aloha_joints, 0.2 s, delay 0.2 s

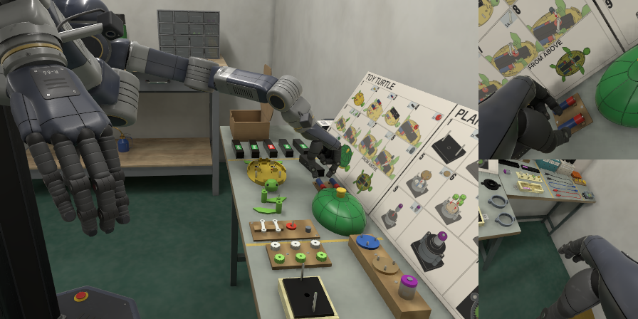R joints -32 81 55 106 -65 -97 -35, 494 -316 245, 0 0 -100, 89 -45 0, 96, tips 15 -12 123, 21 106 124, 4 106 125, -13 107 122, -28 104 102. L joints 32 75 -81 54 44 -63 53, 700 290 44, 0 0 -100, -91 -42 0, 11, tips 15 -29 124, 15 -65 125, 6 -43 75, -10 -40 66, -22 -39 60. Torso joints 497. Camera 755 -599 436, -28 88 -38, 95 32 3
[0.564, 1.311, -1.420, 0.946, 0.767, -1.107, 0.934, 0.11, 0.015, -0.029, 0.124, 0.015, -0.065, 0.125, 0.006, -0.043, 0.075, -0.010, -0.040, 0.066, -0.022, -0.039, 0.060, -0.551, 1.407, 0.965, 1.842, -1.129, -1.685, -0.603, 1.00, 0.015, -0.012, 0.123, 0.021, 0.106, 0.124, 0.004, 0.106, 0.125, -0.013, 0.107, 0.122, -0.028, 0.104, 0.102, 0.497]

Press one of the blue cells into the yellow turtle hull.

[0.547, 1.265, -1.430, 0.909, 0.730, -1.059, 0.948, 0.11, 0.015, -0.029, 0.124, 0.015, -0.066, 0.125, 0.006, -0.043, 0.075, -0.010, -0.040, 0.066, -0.021, -0.039, 0.060, -0.552, 1.408, 0.965, 1.843, -1.129, -1.686, -0.604, 1.00, 0.015, -0.012, 0.123, 0.021, 0.106, 0.124, 0.004, 0.106, 0.125, -0.013, 0.107, 0.122, -0.028, 0.104, 0.102, 0.497]
